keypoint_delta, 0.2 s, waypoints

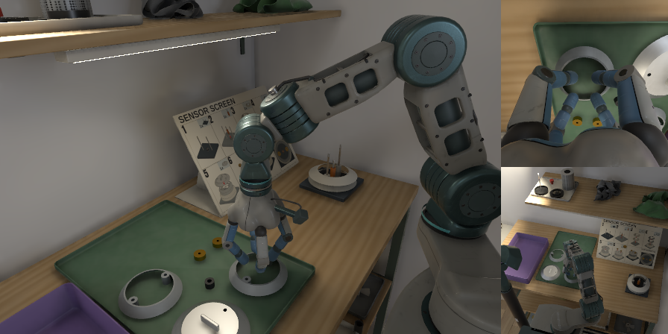R 3 473 537, 1 100 0, -99 1 -14, 37, tips 0 -28 158, 29 0 157, 0 28 157, -29 0 157. Base. Camera 532, -1 45 89, 100 3 0

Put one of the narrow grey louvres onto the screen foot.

R501504500503500500494499499t500501499i500500500m500501501r500500500 B500500500
